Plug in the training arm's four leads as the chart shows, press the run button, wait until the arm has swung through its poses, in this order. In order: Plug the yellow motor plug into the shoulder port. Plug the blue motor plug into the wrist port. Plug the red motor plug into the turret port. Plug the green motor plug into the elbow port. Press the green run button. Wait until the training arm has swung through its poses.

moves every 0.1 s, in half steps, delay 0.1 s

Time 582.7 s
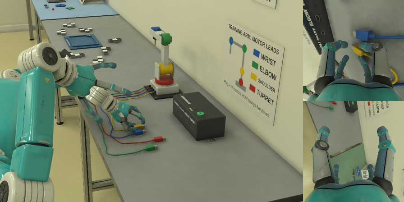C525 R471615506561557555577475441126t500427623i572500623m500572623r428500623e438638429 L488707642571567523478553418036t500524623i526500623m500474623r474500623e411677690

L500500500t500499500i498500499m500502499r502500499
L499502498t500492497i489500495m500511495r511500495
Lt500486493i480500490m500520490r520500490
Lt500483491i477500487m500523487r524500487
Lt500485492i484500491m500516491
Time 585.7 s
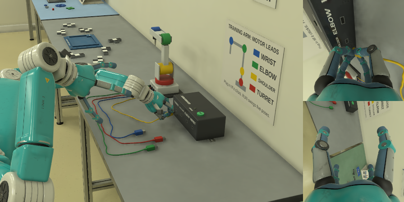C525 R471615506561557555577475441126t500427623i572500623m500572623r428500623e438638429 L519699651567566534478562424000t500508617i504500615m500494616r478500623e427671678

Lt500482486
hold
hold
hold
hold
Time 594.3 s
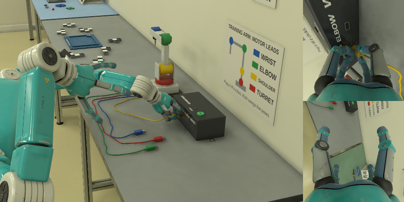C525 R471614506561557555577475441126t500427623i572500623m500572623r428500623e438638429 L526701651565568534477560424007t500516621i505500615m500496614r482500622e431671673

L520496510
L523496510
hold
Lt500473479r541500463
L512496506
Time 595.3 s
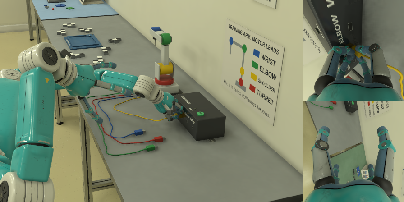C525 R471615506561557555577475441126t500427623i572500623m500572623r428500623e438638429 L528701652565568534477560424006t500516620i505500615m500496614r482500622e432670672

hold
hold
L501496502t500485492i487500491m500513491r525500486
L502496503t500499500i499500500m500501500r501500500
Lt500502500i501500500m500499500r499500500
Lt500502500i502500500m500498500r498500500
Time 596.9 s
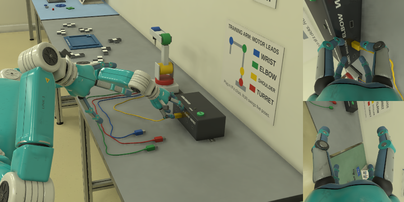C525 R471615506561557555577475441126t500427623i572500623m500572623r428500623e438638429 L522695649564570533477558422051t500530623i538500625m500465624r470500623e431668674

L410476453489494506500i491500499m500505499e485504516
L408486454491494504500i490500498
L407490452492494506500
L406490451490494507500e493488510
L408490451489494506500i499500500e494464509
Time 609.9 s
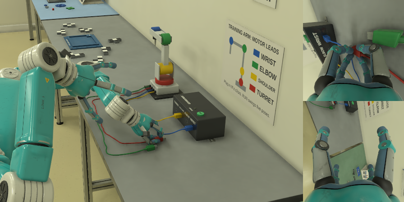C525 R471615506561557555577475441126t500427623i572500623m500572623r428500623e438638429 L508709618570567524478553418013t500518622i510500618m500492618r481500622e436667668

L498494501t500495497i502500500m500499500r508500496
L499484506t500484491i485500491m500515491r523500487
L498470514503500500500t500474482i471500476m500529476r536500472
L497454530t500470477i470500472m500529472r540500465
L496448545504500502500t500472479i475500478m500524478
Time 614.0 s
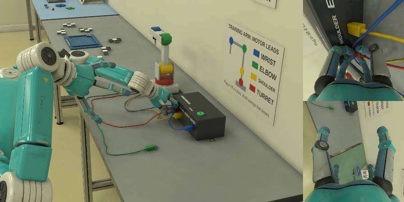C525 R471614506561557555577475441126t500427623i572500623m500572623r428500623e438638429 L524701665567566534478562424005t500515620i506500615m500497615r481500622e425660681

L511496504
L505496504
L501496502
L498496501
L497496500
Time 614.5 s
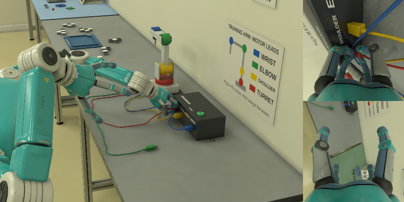C525 R471615506561557555577475441126t500427623i572500623m500572623r428500623e438638429 L524701665567566534478562425005t500515620i506500615m500497615r481500622e425660682

hold
hold
L501496502t500474482i477500481m500522481r539500467
Lt500487492i491500495m500507495r525500484
Lt500506501i513500506m500484506r501500498
L504496502t500514503i523500508m500474508r489500501
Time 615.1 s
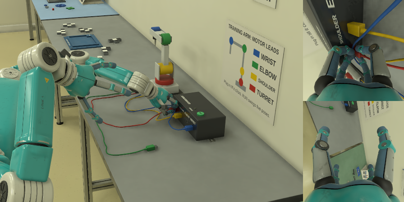C525 R471614506561557555577475441126t500427623i572500623m500572623r428500623e438638429 L524701665568565534478562425006t500516620i506500615m500496615r481500622e424660682

Lt500515503i526500507r488500501
Lt500512502i525500505m500482504r488500501
Lt500503501i525500505m500483505r495500501
L507494502t500499500i526500505m500483505r500500501
L503490500i527500505m500481505
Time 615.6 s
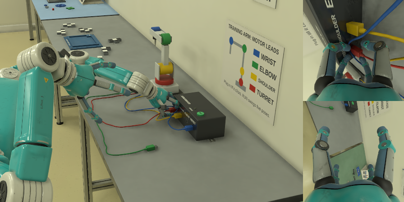C525 R471614506561557555577475441126t500427623i572500623m500572623r428500623e438638429 L523701665568565534478562425038t500532624i519500619m500480620r469500623e424660682

L499482498497498500500i527500504m500480504r502500500
L487468490496498501500i526500504m500481504
L476458478496498501500i524500503m500484502
L464462452495496504500m500491501
L456470428494494505500i501500501m500505499
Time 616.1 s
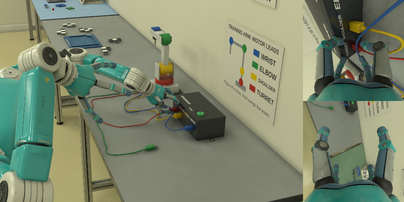C525 R471614506561557555577475441126t500427623i572500623m500572623r428500623e438638429 L520696662567566533479560423056t500530623i542500624m500461625r470500623e423657683

L454478412492494506500i486500500m500511499
L456486405492494506500i483500499
L459492406494494505500i486500498
L461492404494494505500m500503499
L461490404492494506500
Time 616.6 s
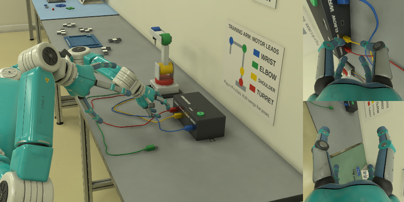C525 R471615506561557555577475441126t500427623i572500623m500572623r428500623e438638429 L508692640562572532480554418048t500530623i533500624m500468624r470500623e428654678

L461490404492496506500
L460490407494496505500
L459490406494494505500
L462492409492494506500
L464492412492496503500e527470440
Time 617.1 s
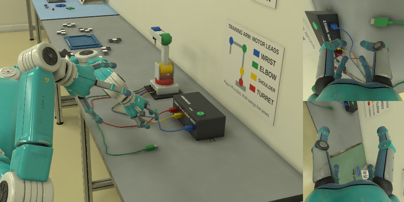C525 R471615506561557555577475441126t500427623i572500623m500572623r428500623e438638429 L498690614557577530482547414046t500530623i530500623m500470623r470500623e438654664

L472496429494496502500e518458451
L480498450497498502500e510464463
L490504473
L497504490
L499502498
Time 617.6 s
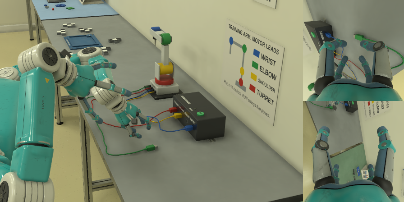C525 R471615506561557555577475441126t500427623i572500623m500572623r428500623e438638429 L491690597554579528483543411046t500530623i530500623m500470623r470500623e443647652

hold
hold
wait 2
L505514504502500493500
L512532506506502485500
L519548508512504479500
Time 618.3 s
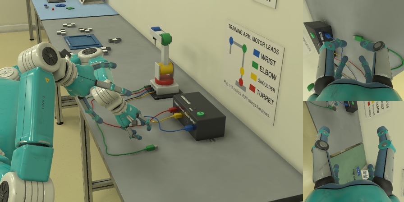C525 R471614506561557555577475441126t500427623i572500623m500572623r428500623e438638429 L492692597555578529484544412046t500530623i530500623m500470623r470500623e443648652

L523556510512504476500
L524550512508502484500
L522538513
L517524510500500497500
L510514507t500495500i496500500m500504500r505500500
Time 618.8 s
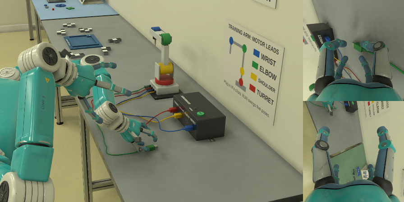C525 R471615506561557555577475441126t500427623i572500623m500572623r428500623e438638429 L498705600566567533489553416046t500530623i530500623m500470623r470500623e444655651

L505508504t500494500i490500500m500510500
Lt500494500i493500500m500505500r505500500
L500500500t500494500i495500500m500505500r506500500
L500500500t500495500i496500500m500504500r506500500
Lt500493497i489500496m500511496r511500496
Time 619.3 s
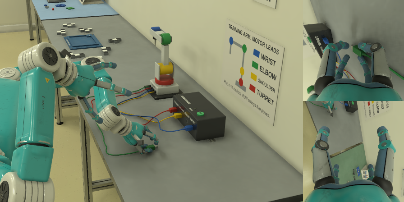C525 R471615506561557555577475441126t500427623i572500623m500572623r428500623e438638429 L500708601567567533489553416033t500523623i523500623m500477623r476500623e444657651

L497500500t500499500i498500500m500502500r502500500
Lt500496498i496500498m500504498r506500497
Lt500492497i493500497m500507497r510500496
L500498500t500491496i492500496m500508496r512500495
Lt500493497i496500498m500505498r509500496
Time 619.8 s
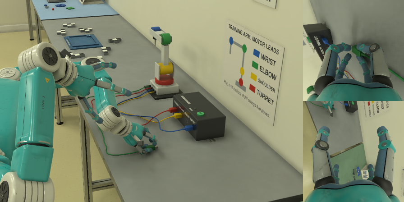C525 R471615506561557555577475441126t500427623i572500623m500572623r428500623e438638429 L500708601567567533489553416021t500519623i515500621m500485621r481500622e444657651

Lt500495498i501500500m500499500r507500497
Lt500497499i504500502m500496502r505500498
Lt500498500i505500503m500495503r504500499
Lt500498499i505500502m500495502r503500499
L498494501t500495498i499500500m500501500r507500498
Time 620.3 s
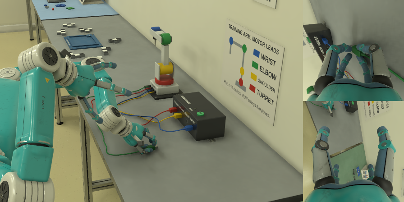C525 R471615506561557555577475441126t500427623i572500623m500572623r428500623e438638429 L500708601567567533489553416020t500519623i515500621m500485621r480500623e444657651

L501482504t500484492i483500490m500517490r522500488
L504466512503502500500t500474482i469500476m500531476r536500473
L510450527506506501500t500469476i468500469m500532469r541500462
L519444546505506504500t500471478i475500477m500525477
L528458564505506504500t500473479r541500463
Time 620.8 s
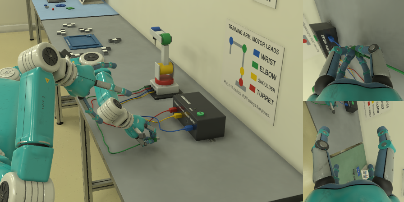C525 R471615506561557555577475441126t500427623i572500623m500572623r428500623e438638429 L502701606567566533486555417007t500515621i504500615m500495615r481500622e443653654

L536478578507506502500t500473480i476500478
L539494586507506502500
L539498586506506501500
L543502580506506501500
L548504571506506501500
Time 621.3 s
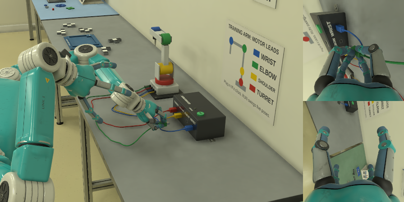C525 R471615506561557555577475441126t500427623i572500623m500572623r428500623e438638429 L513697627568566533481559421007t500515621i504500615m500495615r481500622e436649667

L548508551
L542508529
L528504511
L515498504
Lr542499462
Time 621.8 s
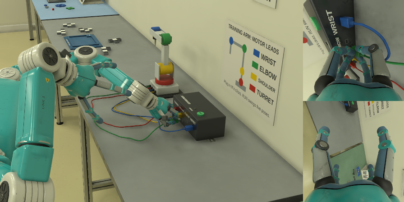C525 R471615506561557555577475441126t500427623i572500623m500572623r428500623e438638429 L524699637568566533479560423007t500515621i504500615m500495615r481500622e435651668

L500496500
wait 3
Lt500474481r542499462
Lr542499462
Lr542499461
Lr542499461
Lr542498461
L506502498502502506500r542498461
L516508495506504511500r542498461
L519506496r542498461
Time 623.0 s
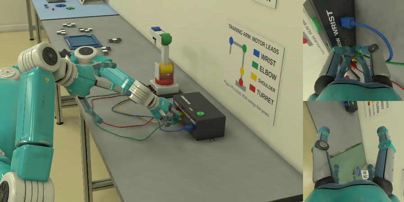C525 R471614506561557555577475441126t500427623i572500623m500572623r428500623e438638429 L525700637567567533478560423007t500515621i504500615m500495615r481500622e436652667

L516500501501502502500t499474481r542498461
L512496506t499474481r542498461
L512496506t499474481r542498461
L512496503t499474481r542498461
L514498505t499474481r542498460
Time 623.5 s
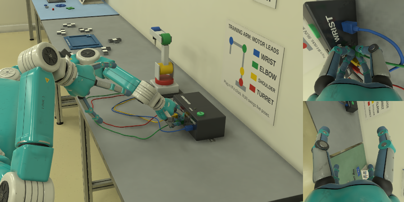C525 R471615506561557555577475441126t500427623i572500623m500572623r428500623e438638429 L530701638565568533474561425007t500515621i504500615m500495615r481500622e438653664

L515496506t499474481r542498460
L518496507t499474481r542498460
L519496508r542498460
L521496512t499474482r542497460
L520498510t499474482r542497460
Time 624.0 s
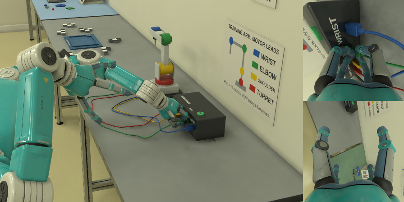C525 R471614506561557555577475441126t500427623i572500623m500572623r428500623e438638429 L532701638565569533474561425007t500515621i504500615m500495615r481500622e439653662

Lt500473479r542500463
L509496506
L505498504
L501498502
L496498501
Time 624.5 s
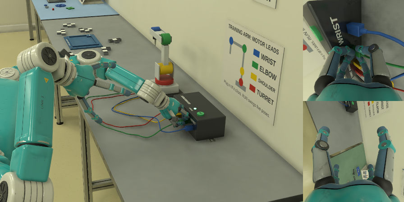C525 R471614506561557555577475441126t500427623i572500623m500572623r428500623e438638429 L533701639565569533474561425007t500515621i504500615m500495615r481500622e439653662

hold
hold
hold
L498498501t500483490i485500489m500515489r528500483
L501498502t500498499i498500499m500502499r503500499
Lt500501500i501500500m500499500r499500500
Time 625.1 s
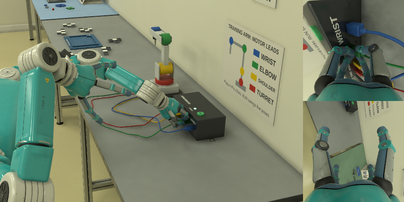C525 R471615506561557555577475441126t500427623i572500623m500572623r428500623e438638429 L533701639566568533474561425007t500515621i505500615m500495615r481500623e439653662

Lt500502500i502500500m500498500r498500500
L501498502t500503500i502500500m500498500r498500500
Lt500508501i510500502m500491502r494500500
Lt500512502i516500505m500485505r492500500
L497496500t500512501i517500505m500484505
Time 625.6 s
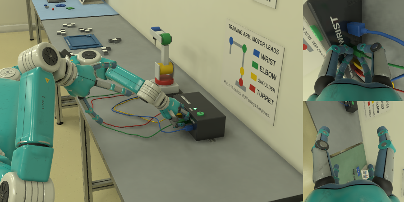C525 R471615506561557555577475441126t500427623i572500623m500572623r428500623e438638429 L533701639565568533474561425021t500523622i512500617m500488617r475500623e439653662

L496488498500500500500t500505501i517500505m500482505r497500500
L493480498498500501500t500496501i505500505m500494505r505500500
L484464489496498501500t500489500i495500503m500505503r512500500
L480450480493498500500t500488500r512500500
L495436464490500500500t500488500i495500500m500505500r512500500
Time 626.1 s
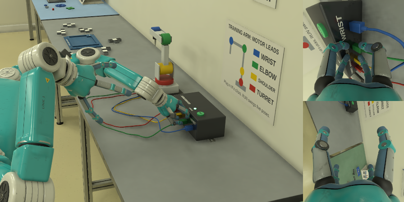C525 R471615506561557555577475441126t500427623i572500623m500572623r428500623e438638429 L530696637565569532475559423029t500523623i520500623m500480623r477500623e438651663

L519424456488498501500t500495500i495500500m500505500r506500500
L548428457487498502500t500497500i498500500m500502500
L566444468487498502500t500494497i490500496m500511496r509500496
L571470494490498500500t500498500i498500500m500502500r502500500
L564494512493500500500t500495497i493500496m500508496r508500496
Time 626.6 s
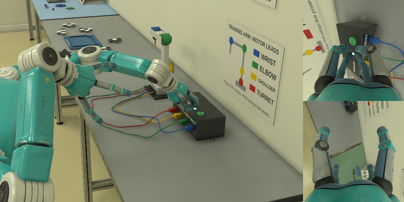C525 R471615506561557555577475441126t500427623i572500623m500572623r428500623e438638429 L541680627563574525475549417010t500512622i511500622m500489622r488500622e443645651

L542508516t500502501i503500501m500498501r498500501
L523512510499500498500t500501501m500497501
Lt500502502i503500503r496500502
L500500503
hold
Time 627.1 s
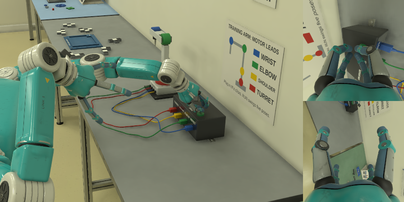C525 R471615506561557555577475441126t500427623i572500623m500572623r428500623e438638429 L549683630563574523475547416012t500513623i513500623m500488622r488500623e446649639

hold
hold
L500504500
L500510500
L500512500
L500510500
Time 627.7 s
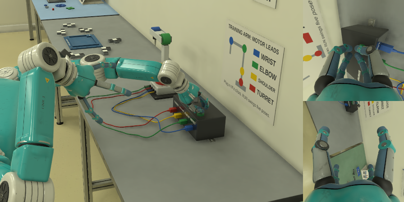C525 R471615506561557555577475441126t500427623i572500623m500572623r428500623e438638429 L549684630563574523475547416012t500513623i513500624m500487623r487500623e447650639

L497510500
L497508500t500501500
hold
L498504501t500503501
Lr498500501
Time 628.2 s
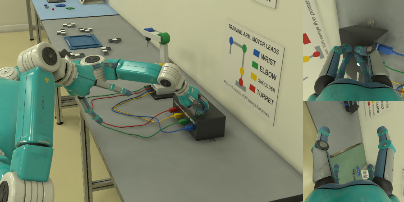C525 R471614506561557555577475441126t500427623i572500623m500572623r428500623e438638429 L549686630563574523475548416010t500511622i513500624m500487623r488500622e447651640

Lt500504502
hold
Lr497500502
L497496500t500512503i507500500m500493501r489500502
L490478497500500503500t500523501i516500499m500484500r478500501
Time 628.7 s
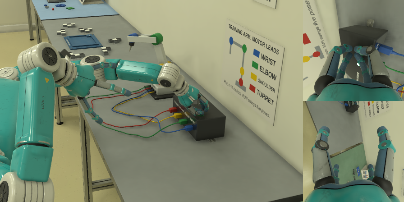C525 R471615506561557555577475441126t500427623i572500623m500572623r428500623e438638429 L549686630563574523475548416010t500511622i513500624m500487623r488500622e447651640

L477460492498500504500t500527500i516500499m500484500r475500500
L454446482496500505500t500522499i511500500m500489500r486500499
L432446476498500507500t500503500r497500500
L416460471498500507500t500494500r503500500
L408474467498500507500t500492500
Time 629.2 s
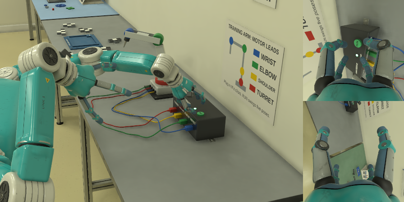C525 R471615506561557555577475441126t500427623i572500623m500572623r428500623e438638429 L540677627560577522473545415054t500538623i529500623m500471623r467500623e444644647

L409480468498498507500t500495500
L418484471498498507500
L438488477r501500500
L462492486498500504500
L482494493
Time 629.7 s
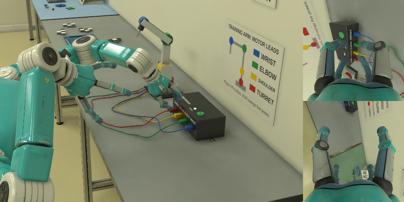C525 R471614506561557555577475441126t500427623i572500623m500572623r428500623e438638429 L519672619557580521471543414046t500530623i529500623m500471623r470500623e437637659

L494496499
hold
hold
hold
hold
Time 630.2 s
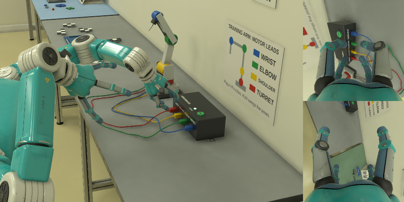C525 R471615506561557555577475441126t500427623i572500623m500572623r428500623e438638429 L517672618555581520471541414046t500530623i529500623m500471623r470500623e437637659

hold
hold
hold
hold
hold
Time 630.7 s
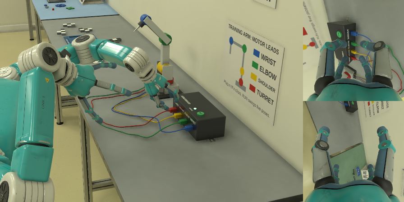C525 R471615506561557555577475441126t500427623i572500623m500572623r428500623e438638429 L517672618555581520471541414046t500530623i529500623m500471623r470500623e437637659

hold
hold
hold
hold
hold
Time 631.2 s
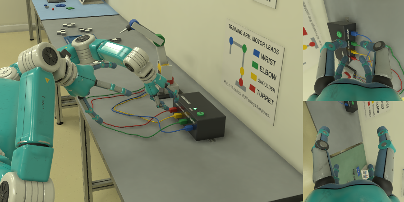C525 R471615506561557555577475441126t500427623i572500623m500572623r428500623e438638429 L517672618555581520471541414046t500530623i529500623m500471623r470500623e437637659

hold
hold
hold
hold
hold
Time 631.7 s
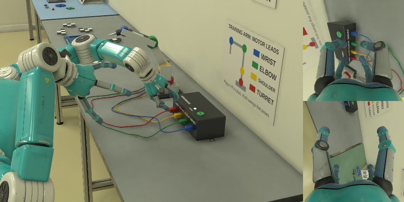C525 R471615506561557555577475441126t500427623i572500623m500572623r428500623e438638429 L517672618555581520471541414046t500530623i529500623m500471623r470500623e437637659

hold
hold
hold
hold
hold
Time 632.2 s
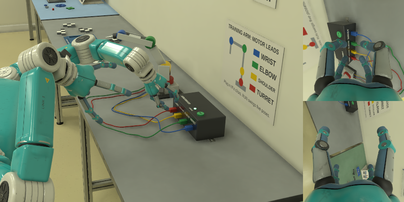C525 R471615506561557555577475441126t500427623i572500623m500572623r428500623e438638429 L517672618555581520471541414046t500530623i529500623m500471623r470500623e437637659

hold
hold
hold
hold
hold
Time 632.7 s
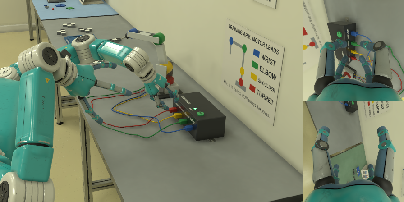C525 R471615506561557555577475441126t500427623i572500623m500572623r428500623e438638429 L517672618555581520471541414046t500530623i529500623m500471623r470500623e437637659

hold
hold
hold
hold
hold
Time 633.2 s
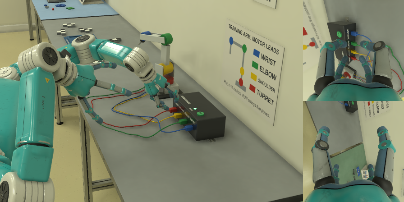C525 R471615506561557555577475441126t500427623i572500623m500572623r428500623e438638429 L517672618555581520471541414046t500530623i529500623m500471623r470500623e437637659

hold
hold
hold
hold
hold
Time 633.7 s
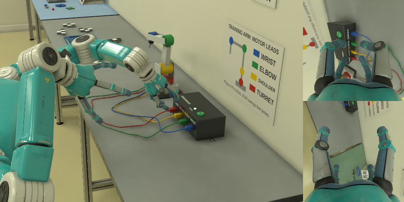C525 R471615506561557555577475441126t500427623i572500623m500572623r428500623e438638429 L517672618555581520471541414046t500530623i529500623m500471623r470500623e437637659

hold
hold
hold
hold
hold
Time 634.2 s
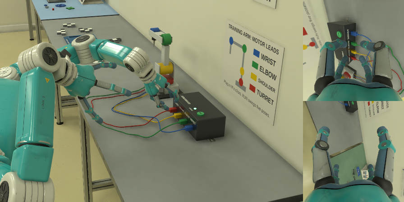C525 R471615506561557555577475441126t500427623i572500623m500572623r428500623e438638429 L517672618555581520471541414046t500530623i529500623m500471623r470500623e437637659

hold
hold
hold
hold
hold
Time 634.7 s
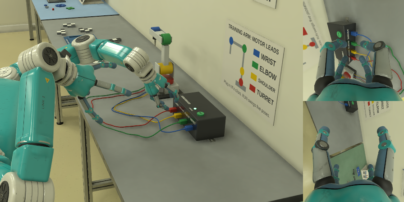C525 R471615506561557555577475441126t500427623i572500623m500572623r428500623e438638429 L517672618555581520471541414046t500530623i529500623m500471623r470500623e437637659

hold
hold
hold
hold
hold
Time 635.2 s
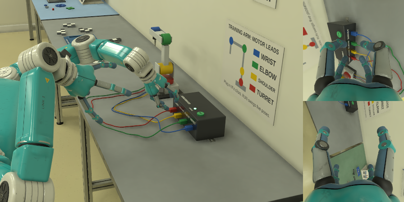C525 R471615506561557555577475441126t500427623i572500623m500572623r428500623e438638429 L517672618555581520471541414046t500530623i529500623m500471623r470500623e437637659

hold
hold
hold
hold
hold
